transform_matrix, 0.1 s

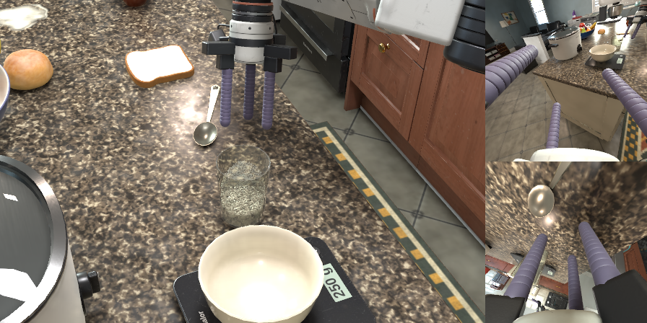R 546 -749 42, 19 37 -91, -41 -81 -42, 60. L 609 32 229, 57 -81 -12, -82 -57 0, 116. Camera 902 76 735, -29 -69 -66, -92 38 1
right matrix: 0.890 -0.413 0.192 0.546 -0.456 -0.809 0.370 -0.749 0.003 -0.417 -0.909 0.042; gripper: 0.060
left matrix: 0.069 -0.820 0.568 0.609 -0.100 -0.572 -0.814 0.032 0.993 -0.001 -0.122 0.229; gripper: 0.116

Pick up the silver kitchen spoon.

right matrix: 0.835 -0.512 0.200 0.552 -0.550 -0.778 0.303 -0.752 0.000 -0.363 -0.932 0.042
left matrix: 0.068 -0.820 0.568 0.609 -0.101 -0.572 -0.814 0.032 0.993 -0.002 -0.122 0.229
